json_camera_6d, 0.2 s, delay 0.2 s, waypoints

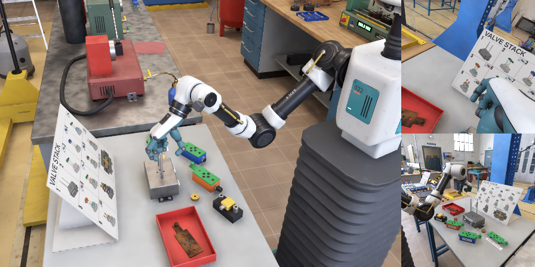R -103 76 1091, 9 93 35, -92 21 -34, 35, tips 15 12 111, 15 81 112, 6 43 74, -10 40 66, -21 40 59. Base. Camera 1725, 2 -82 -58
{"arm": {"position": [-0.103, 0.076, 1.091], "rotation": [0.390, 0.287, -0.875, -0.917, 0.212, -0.339], "gripper": 0.035, "thumb": [0.015, 0.012, 0.111], "index": [0.015, 0.081, 0.112], "middle": [0.006, 0.043, 0.074], "ring": [-0.010, 0.040, 0.066], "little": [-0.021, 0.040, 0.059]}, "base": [0.000, 0.000, 0.000]}

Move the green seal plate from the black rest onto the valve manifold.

{"arm": {"position": [-0.123, 0.028, 1.127], "rotation": [0.412, 0.290, -0.864, -0.906, 0.229, -0.356], "gripper": 0.036, "thumb": [0.014, 0.012, 0.112], "index": [0.015, 0.081, 0.112], "middle": [0.006, 0.044, 0.074], "ring": [-0.010, 0.040, 0.066], "little": [-0.021, 0.040, 0.059]}, "base": [0.000, 0.000, -0.001]}
